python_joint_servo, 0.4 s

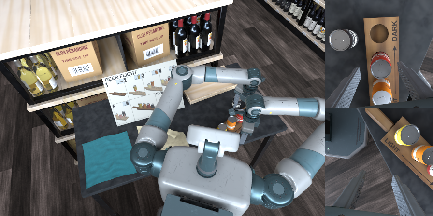R joints 100 38 -89 138 -80 89 12, 400 -142 143, 0 0 -100, 100 -2 0, 58. L joints 95 -1 -93 80 96 -88 50, 591 -127 112, 0 0 -100, -50 -87 0, 81. Torso joints 687. Base. Camera -277 -1 1205, 56 23 -80, 29 -95 -7
right.servo_j([1.739, 0.662, -1.546, 2.415, -1.395, 1.560, 0.203])
right.gripper.move(0.058)
left.servo_j([1.666, -0.015, -1.621, 1.389, 1.670, -1.536, 0.880])
left.gripper.move(0.081)
torso.move(0.687)
base.move(0.000, 0.000, 0.000)

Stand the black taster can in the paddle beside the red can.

right.servo_j([1.736, 0.662, -1.548, 2.416, -1.399, 1.559, 0.203])
left.servo_j([1.669, -0.038, -1.616, 1.116, 1.680, -1.570, 0.441])
torso.move(0.688)
